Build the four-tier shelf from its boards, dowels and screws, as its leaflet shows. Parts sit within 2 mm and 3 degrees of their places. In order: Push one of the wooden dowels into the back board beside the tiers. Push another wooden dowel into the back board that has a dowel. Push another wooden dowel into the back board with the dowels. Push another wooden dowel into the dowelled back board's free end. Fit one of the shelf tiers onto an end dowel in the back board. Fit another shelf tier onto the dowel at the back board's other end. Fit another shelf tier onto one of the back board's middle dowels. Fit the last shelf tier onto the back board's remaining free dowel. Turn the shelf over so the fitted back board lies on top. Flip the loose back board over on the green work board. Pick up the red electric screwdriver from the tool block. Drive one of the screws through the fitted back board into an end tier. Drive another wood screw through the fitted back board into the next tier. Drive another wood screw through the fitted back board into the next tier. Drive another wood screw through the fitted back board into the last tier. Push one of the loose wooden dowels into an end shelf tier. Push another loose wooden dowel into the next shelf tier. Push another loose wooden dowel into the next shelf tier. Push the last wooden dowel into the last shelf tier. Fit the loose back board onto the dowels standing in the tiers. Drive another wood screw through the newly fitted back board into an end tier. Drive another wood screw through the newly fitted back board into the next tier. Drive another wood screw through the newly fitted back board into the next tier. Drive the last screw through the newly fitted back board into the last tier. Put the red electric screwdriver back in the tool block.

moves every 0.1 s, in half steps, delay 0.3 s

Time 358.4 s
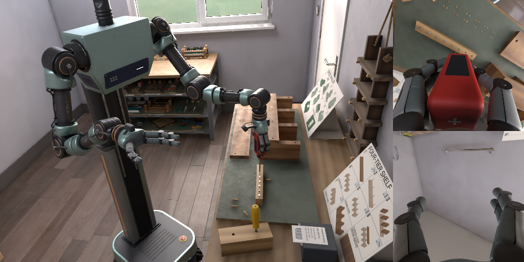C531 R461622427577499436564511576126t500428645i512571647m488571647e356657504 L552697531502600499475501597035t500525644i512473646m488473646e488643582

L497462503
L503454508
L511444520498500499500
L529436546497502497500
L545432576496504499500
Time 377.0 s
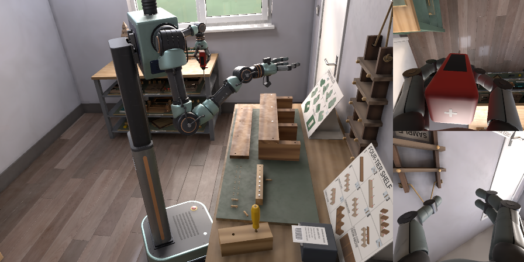C531 R593622578594499533467511594064t500459646i512540647m488540647e473657527 L495676780502600498404503529035t500524644i512472646m488472646e435620728

R506538481545522521500
R507544480551526523500
R507546480554528526500
R507546480556530524500
R506548478557532523500
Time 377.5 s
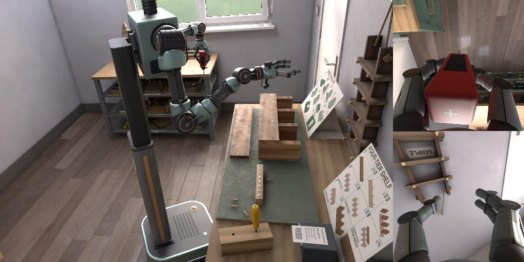C531 R595629575598504520481480596064t500459646i512540647m488540647e469659538 L495676780502600498404503529035t500524644i512472646m488472646e435620728

R506548478555532522500
R507546480555532522500
R507546482554534520500
R506548484554536520500
R505550485555538519500
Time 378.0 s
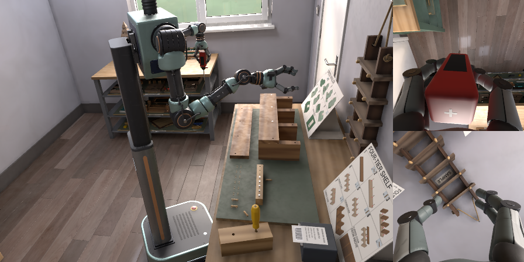C531 R597642570598520499514436575064t500459646i512540647m488540647e469660549 L495676780502600498404503529035t500524644i512472646m488472646e435620728

R505550485554538517500
R505550488552540516500
R504552490552540516500
R502552491552542513500
R502552491551544515500
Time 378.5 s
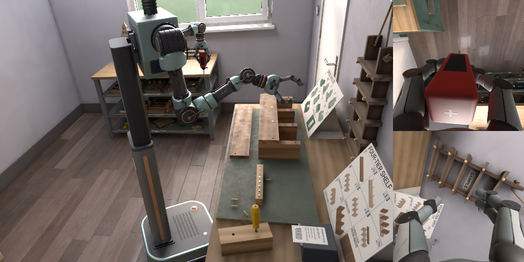C531 R599656567590540482544415528064t500459646i512540647m488540647e475659556 L495676780502600498404503529035t500524644i512472646m488472646e435620728

R502552491549544513500
R504552493549544513500
R502556494549546513500
R503554497546548514500
R503554497544548514500
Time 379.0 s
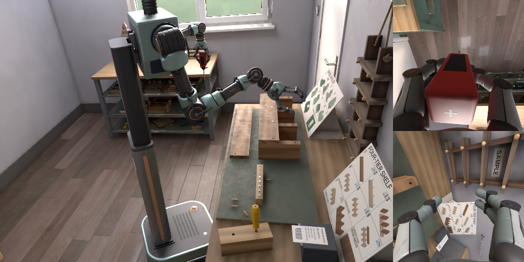C531 R599671565575561473554421470064t500459646i512540647m488540647e484657558 L495676780502600498404503529035t500524644i512472646m488472646e435620728

R503552497544550514500
R503554497544550514500
R503554500544550514500
R504556501542550515500
R504556501542552515500
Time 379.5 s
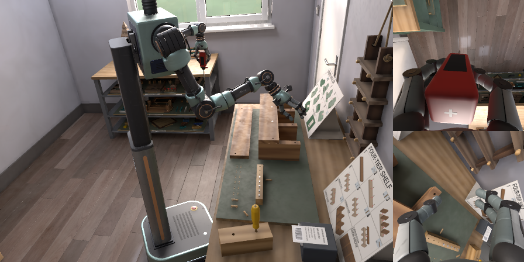C531 R600685565554580474537449422064t500459646i512540647m488540647e495654555 L495676780502600498404503529035t500524644i512472646m488472646e435620728

R503554500541552514500
R500554500539550516500
R498554499534546513500
R498550499526536509500
R497548500516520506500
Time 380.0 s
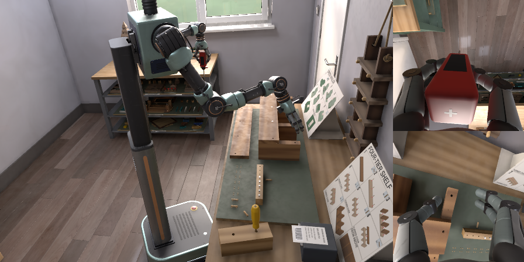C531 R601701566533593486500485401064t500459646i512540647m488540647e506650551 L495676780502600498404503529035t500524644i512472646m488472646e434620728

R498542499
R497526497
hold
hold
R498498496
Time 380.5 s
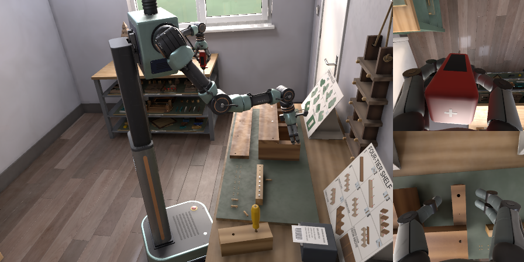C531 R601714567525597495479500402064t500459646i512540647m488540647e509648550 L495676780502600498404503529035t500524644i512472646m488472646e434620728

hold
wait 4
R498516496t500503500i500497500m500497500
R498534496t500505500i500495500m500495500
R497540497t500505500i500495500m500495500
R498534499t500505500i500495500m500495500
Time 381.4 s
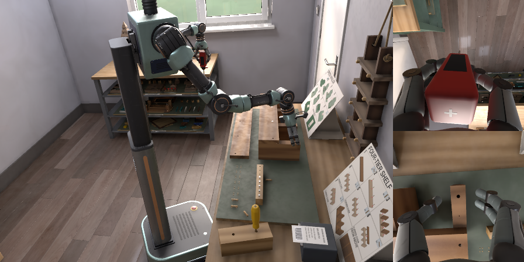C531 R601714567525597495479500402064t500459646i512540647m488540647e509648550 L495676780502600498404503529035t500524644i512472646m488472646e434620728

R498526499t500505500i500495500m500495500
R500516497t500505500i500495500m500495500
R498508496t500505500i500495500m500495500
Rt500505500i500495500m500494500
Rt500506500i500495500m500494500
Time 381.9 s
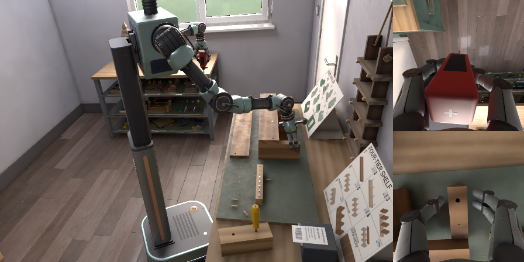C531 R601723567525597495479500402049t500466646i512533647m488533647e511646551 L495676780502600498404503529035t500524644i512472646m488472646e434620728

Rt500506500i500494500m500494500
Rt500506500i500494500m500494500
Rt500503500i500494500m500494500
Rt500500499i500494500m500494500
Rt500504499i500498499m500498499
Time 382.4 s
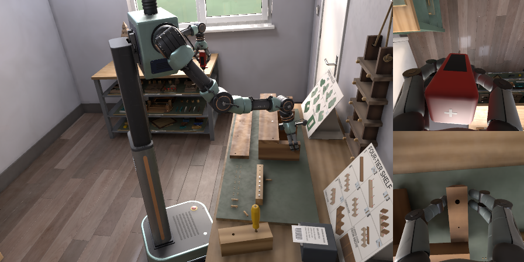C531 R601724567525597495479500402034t500474646i512525647m488525647e511646551 L495676780502600498404503529035t500524644i512472646m488472646e434620728

Rt500511497i500495498m500494498
Rt500517495i500491497m500491497
R500498497t500518494i500489496m500489496
Ri500488496m500488496
hold
R501498498
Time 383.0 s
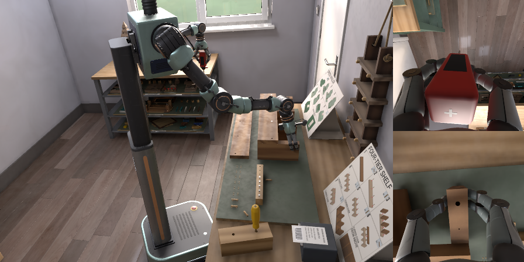C531 R600724567525597495479500402028t500477646i512522647m488522647e511646551 L495676780502600498404503529035t500524644i512472646m488472646e435620728

R502498501
hold
R503498500
hold
hold
hold
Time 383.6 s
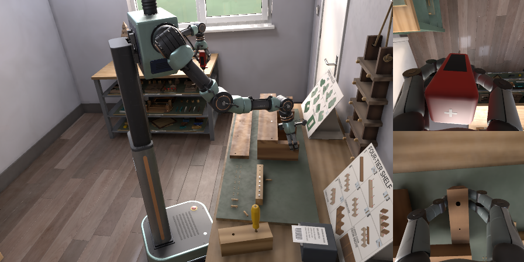C531 R600724568525597495479500402028t500477645i512522646m488522647e511646552 L495676780502600498404503529035t500524644i512472646m488472646e435620728

R501496498t500508497i500494498m500494498 L498492496
R501494498t500501500i500499500m500499500 L498488496
Rt500498500i500501500m500501500 L498484496
Rt500497500i500503500m500502500 L498482496
R500492497t500497500i500504500m500504500 L498482496
R500490497t500493500i500508500m500508500 L498480496
R497476497t500490500i500510500m500510500 L498482496i500529491
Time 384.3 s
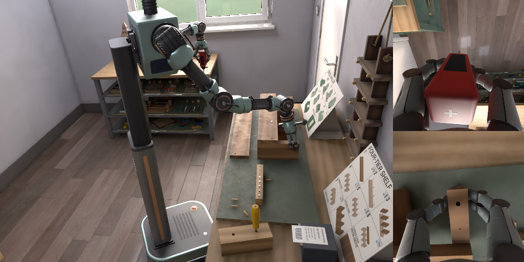C531 R601724568525597495479500402031t500475646i512523647m488523647e511646552 L495675780502600498404503529035t500524644i512472646m488472646e434620728

R495456496t500492500 L497484497
R497426497 L495486496
R498402496 L495488496
R498388496
R498386496 L498494496
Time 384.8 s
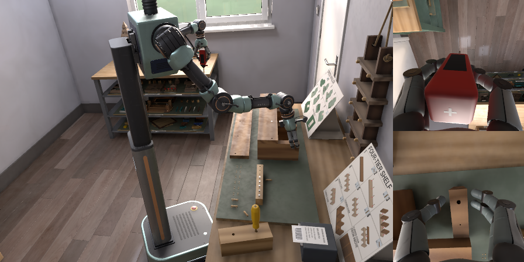C531 R601717568525597495479500402052t500465646i512534647m488534647e509648550 L495672780502600498404503529035t500524644i512472647m488472646e434618729

R498396496
R500410497
R498432499
R498450499500500500500
R498474496
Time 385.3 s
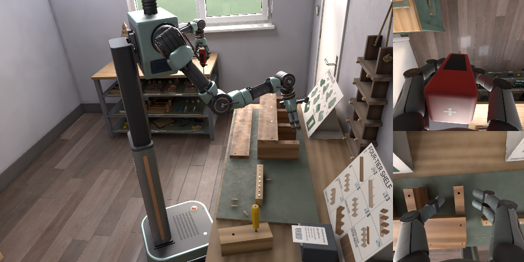C531 R601690568526597495479500402053t500464646i512534647m488534647e510647549 L495671780502600498404503529035t500524644i512472647m488472646e434618729

R498490496
hold
hold
hold
hold
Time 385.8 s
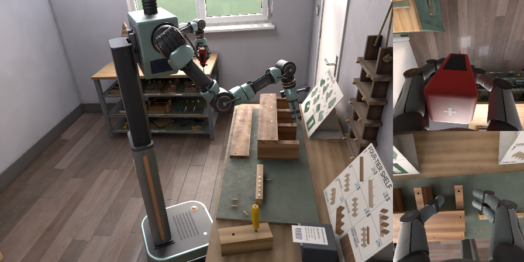C531 R601682568525597495479500402053t500464646i512535647m488535647e512646549 L495671780502600498404503529035t500524644i512472647m488472646e434618729

R497498495 L497492495
L495492493
hold
R498498496
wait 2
B498497495
B495491486
B491483474
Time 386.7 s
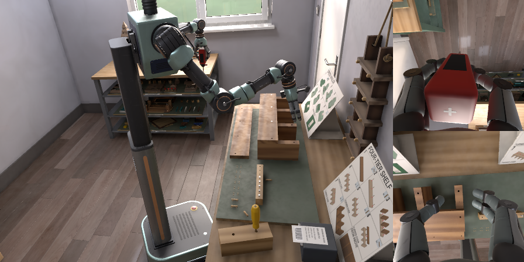C531 R601681567525597495479500402053t500464646i512535647m488535647e512646549 L495671780502600498404503529035t500524644i512472647m488472646e433618729

B487476462
B482469450
L498488487 B478462440
B475458433
B473455427
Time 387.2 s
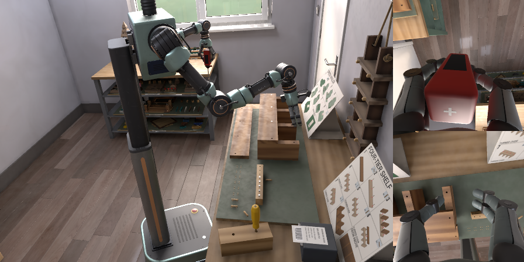C531 R596681546525597492471499404053t500464646i512535647m488535647e504646530 L509671766502600497407503537035t500524644i512472647m488472646e444618718

B471453422
Li500530490 B470450418
B470451419
B470451419
B471453423
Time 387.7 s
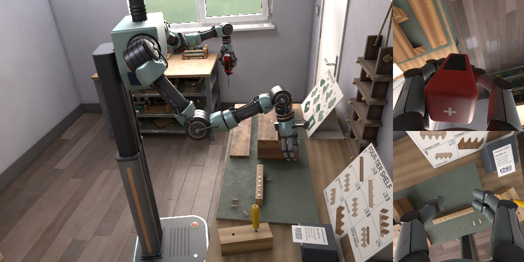C531 R570681479522597486448500415053t500464646i512535647m488535647e476646487 L542671715501600497420503559035t500524644i512472647m488472646e468618684

B473456428
B477461435
B480466444
B484472454
B488479467
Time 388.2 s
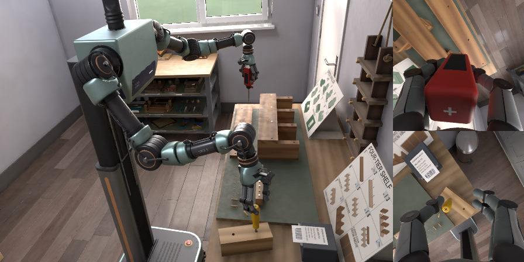C531 R524682419518597481426500432053t500464646i512535647m488535647e437646453 L561670653500600497439502579035t500524644i512472647m488472646e482618645

B493487478
B497494490
hold
hold
hold
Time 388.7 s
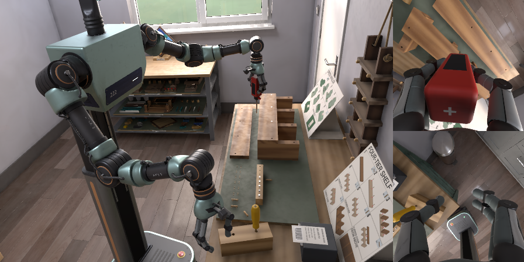C531 R496682395515597479418500443053t500464646i512535647m488535647e419646442 L564670622500600497450502587035t500524644i512472647m488472646e485618627

hold
hold
hold
hold
hold
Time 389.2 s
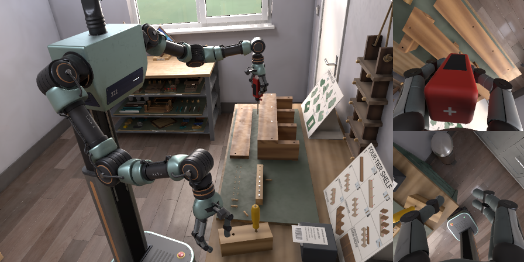C531 R497681396515597479418500443053t500464646i512535647m488535647e419646443 L565671623500600497450503587035t500524644i512472647m488472646e485618628

hold
L493492475500502503500
L487486444500506506500
L487482414500508506500
L487480396499508504500
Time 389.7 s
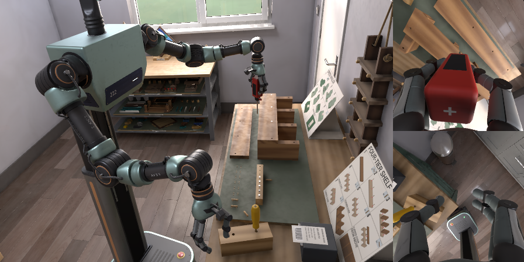C531 R497681396515597479418500443053t500464646i512535647m488535647e419646443 L565671623500600497450503587035t500524644i512472647m488472646e485619627

L491484382499508502500
L497490375497506497500
L499498375497504495500
L501506374495502493500
L498514377495500493500
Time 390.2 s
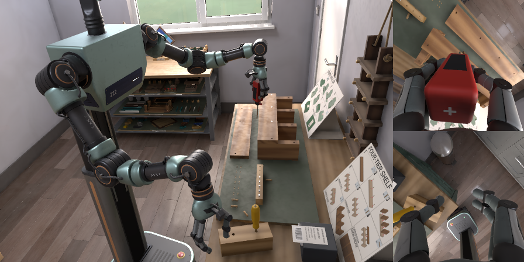C531 R496681395515597479418500443053t500464646i512535647m488535647e419646443 L563668598496600497456501590035t500524644i512472647m488472646e488627614

L492520374497498495500
L483524379498496499500
L477528383499494502500
R496498499 L472532386500494503500
L466536383502494501500
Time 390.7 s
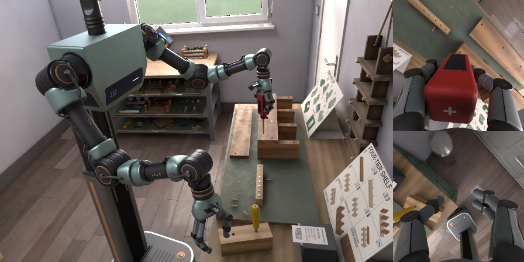C531 R497681396515597479418500443053t500464646i512535647m488535647e419646443 L562672566501600494456506590035t500524644i512472647m488472646e489638591

L465536388503494500500
L465538391503494500500t500468485i500530489
L469544410503496500500
L477546438
L486546470
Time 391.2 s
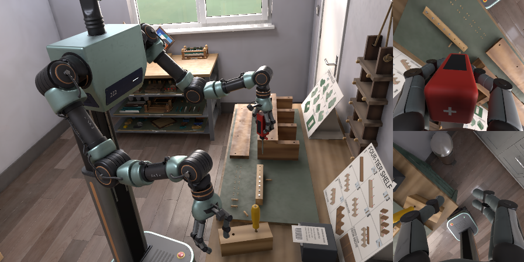C531 R496681395515597479418500443053t500464646i512535647m488535647e419646443 L555682536500600495451504587035t500524644i512472647m488472646e483643566

L494540492
L497524503
hold
hold
hold
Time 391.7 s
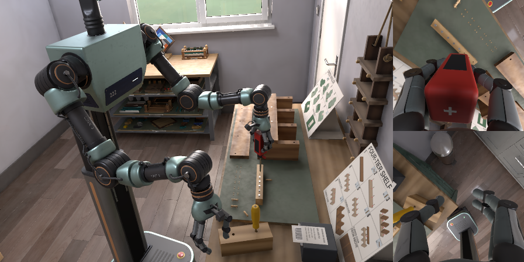C531 R496682395515597479418500443053t500464646i512535647m488535647e419646443 L551694524500600497450503587035t500524644i512472647m488472646e479644560

hold
hold
L499496504
L500496506
hold
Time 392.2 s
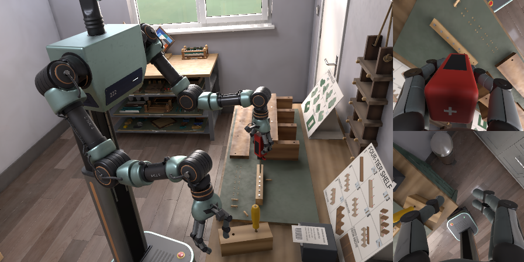C531 R496682395515597479418500443053t500464646i512535647m488535647e419646443 L551694524500600496450503587035t500524644i512472647m488472646e479644560

hold
hold
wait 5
L493498496497500500500
L490502494494500500500
L490506496
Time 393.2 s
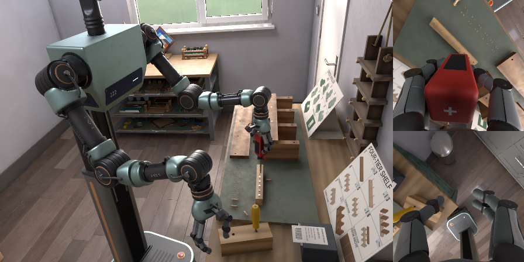C531 R496681395515597479418500443053t500464646i512535647m488535647e419646443 L552694525500600496450503587035t500524644i512472647m488472646e479644560

L496508502
L499508502
L499506502
L497504500
L496504502
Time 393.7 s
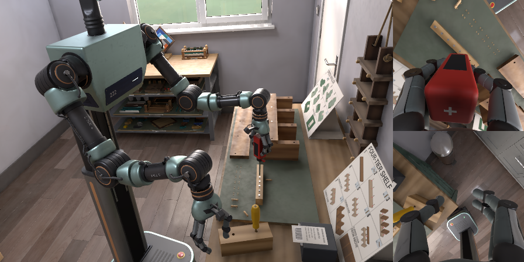C531 R496681395515597479418500443053t500464646i512535647m488535647e419646443 L551697524499600494450505587035t500524644i512472647m488472646e478645561

L496504502
L499502502
L499502502
hold
hold
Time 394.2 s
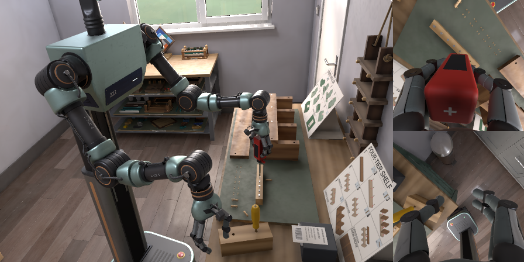C531 R496681395515597479418500443053t500464646i512535647m488535647e419646443 L551698524500600494450505587035t500524644i512472647m488472646e478645561

L497494503
L496486502
L497476500
L497466500
L497464500
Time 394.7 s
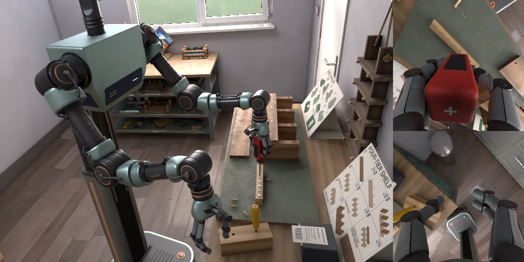C531 R496682395515597479418500443053t500464646i512535647m488535647e419646443 L551698524499600494450505587035t500524644i512472647m488472646e478645561

L499464502
L499464502
L500460503
L502454510
L507442522
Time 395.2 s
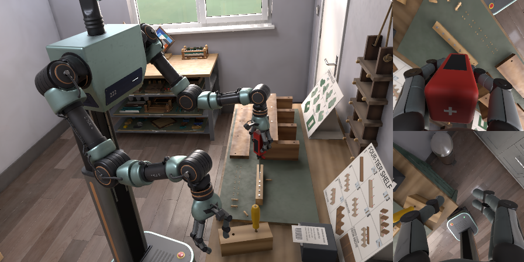C531 R496681395515597479418500443053t500464646i512535647m488535647e419646443 L551690524500600494450505587035t500524644i512472647m488472646e479644561

L522436551
L538434581500500503500
L548440600499500502500
L553446607498502499500i500531488
L551452603
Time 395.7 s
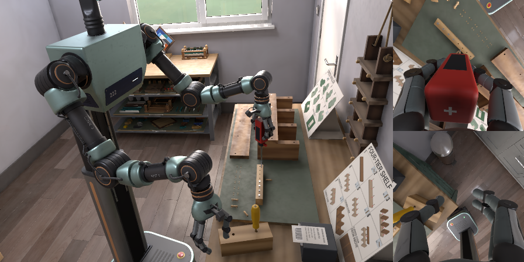C531 R496682395515597479418500443053t500464646i512535647m488535647e419646443 L555676533499600494450505587035t500524644i512472647m488472646e485641567

L551448603
L547448602501498498500
L546448600
L536468584
L527490566
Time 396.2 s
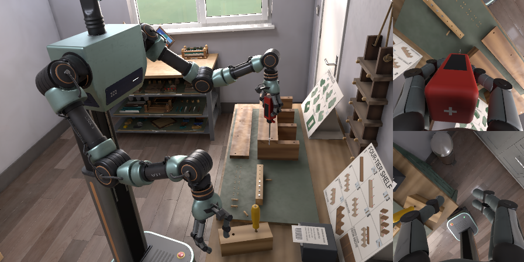C531 R496681395515597479418500443053t500464646i512535647m488535647e419646443 L570664560500600494451505587035t500524644i512472647m488472646e497630585

L513516537
L501528511
L496522499
hold
hold
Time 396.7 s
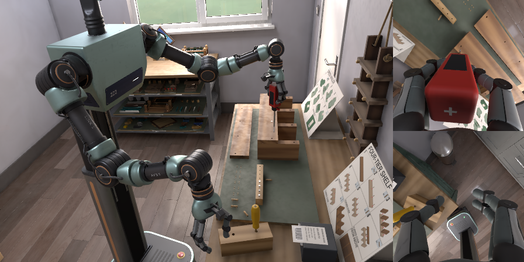C531 R496681396515597479418500443053t500464646i512535647m488535647e419646443 L577664574500600494450505587035t500524644i512472647m488472646e500625591

hold
hold
hold
L494494498
hold
hold
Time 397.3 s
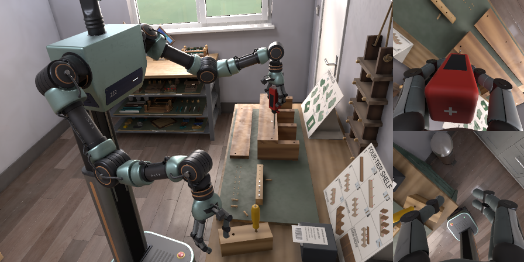C531 R496681395515597479418500443053t500464646i512535647m488535647e419646443 L577665574500600494450505587035t500524644i512472647m488472646e500625591

hold
L496496499499500502500
hold
hold
hold
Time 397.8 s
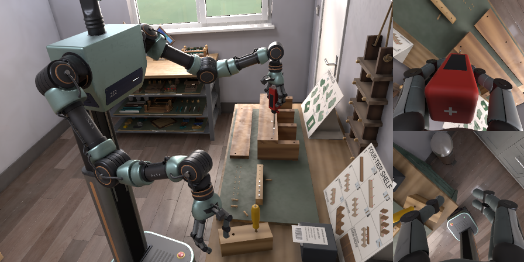C531 R496681395515597479418500443053t500464646i512535647m488535647e419646443 L576665574500600494450505587035t500524644i512472647m488472646e500625591

hold
Rt500497500i500503500m500503500 L496478499
Rt500495500i500505500m500505500 L496460499
Ri500505500m500505500 L497456500
L496464502
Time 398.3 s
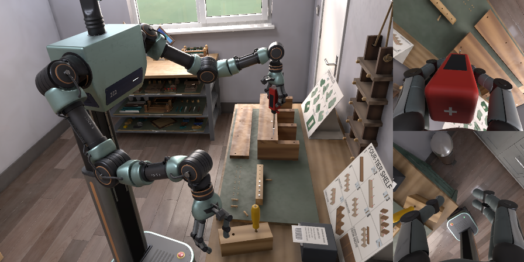C531 R496681395515597479418500443054t500463646i512535647m488535647e419646443 L576664574499600493450505587035t500524644i512472647m488472646e500625591

L494476500
hold
hold
hold
B501502503
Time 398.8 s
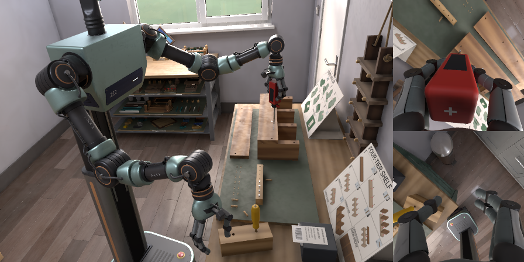C531 R496681395515597479418500443063t500459646i512540647m488540647e419646443 L576658574499600493450505587035t500524644i512472647m488472646e501623591

B503507511
B507514522
B510522534
B513530546
B515537556
B518542564
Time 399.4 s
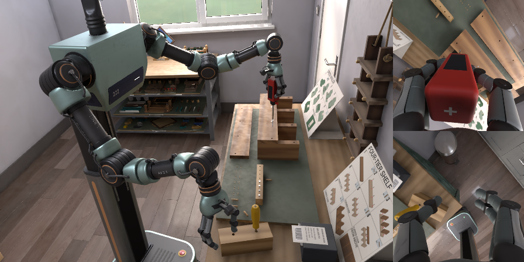C531 R507682404516597480421501438063t500459646i512540647m488540647e428646448 L577657586500600494446505584035t500524644i512472647m488472646e502623601

B519547573
B520549577
B520552581
B521554583
B521553582
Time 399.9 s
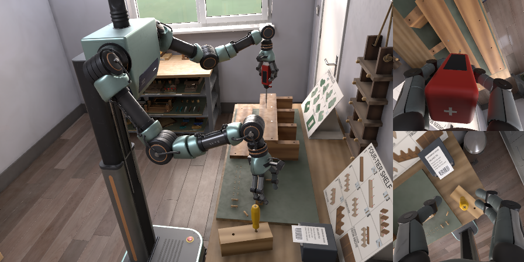C531 R552682452520597484438500421063t500459646i512540647m488540647e463646475 L577658646501600494427505569035t500524644i512472647m488472646e499623641

B521551579
B520549576
B518545570
B515538560
B513532551
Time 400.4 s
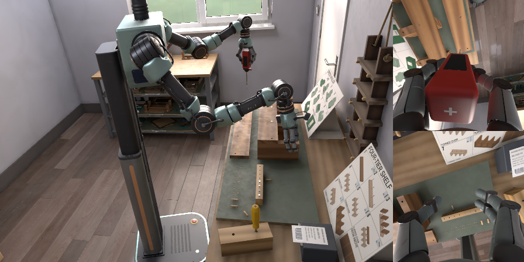C531 R588682522524597490463500407063t500459646i512540647m488540647e496646518 L556658715503600494411505545035t500524644i512472647m488472646e483623688

B511525539
B508517528
L501492490 B505509516
hold
hold
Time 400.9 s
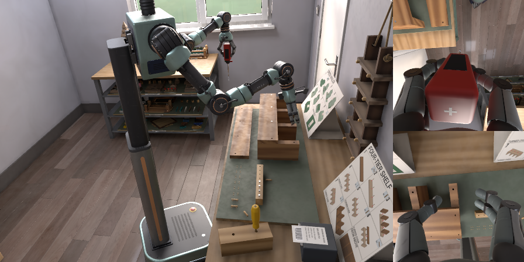C531 R598681567525597494479499402063t500459646i512540647m488540647e509646547 L534658752504600494405506529035t500524644i512472647m488472646e468623713

hold
hold
hold
hold
hold
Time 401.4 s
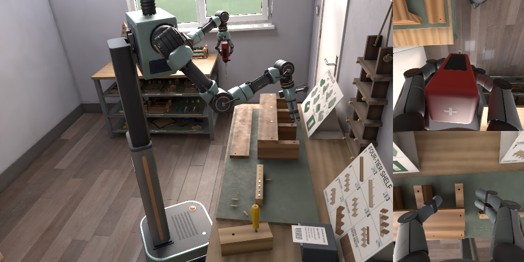C531 R599682568525597495480500402063t500459646i512540647m488540647e510646549 L533657752504600495404505528035t500524644i512472647m488472646e467623714

hold
hold
hold
R498524496
R500554494
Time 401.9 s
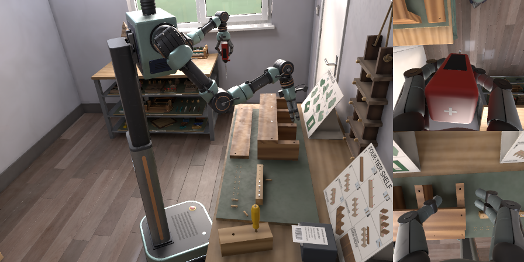C531 R599681569525597495480500402063t500459646i512540647m488540647e510646550 L533658753504600495404505528035t500524644i512472647m488472646e467623714

R500584494
R501602493
R499602492
R499590492
R498566496
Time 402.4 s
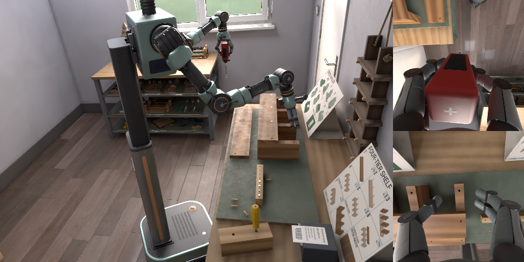C531 R600697568525597495480500402063t500459646i512540647m488540647e508647549 L533658753504600495404505528035t500524644i512472647m488472646e467623714

R497550497
R497526497 Li500531487m500528491
hold
hold
hold
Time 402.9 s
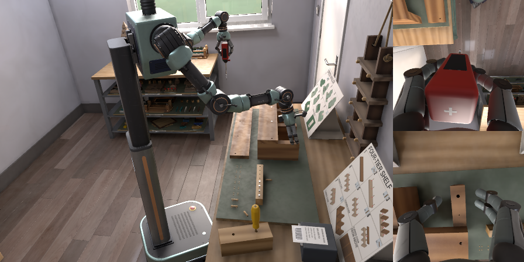C531 R600714568525597495480500402063t500459646i512540647m488540647e508648550 L533658753504600495404505528035t500524644i512472647m488472646e467623714

hold
hold
hold
hold
hold
hold
